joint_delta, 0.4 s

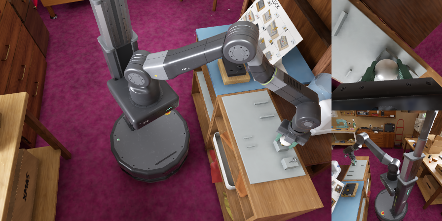R joints -40 64 54 0 62 109, 608 374 56, 0 0 -100, 94 35 0, 50. Torso joints 403. Base. Camera 714 -267 1044, -46 26 -85, 55 84 -4

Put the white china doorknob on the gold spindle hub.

R500477498500526500490 B500500500
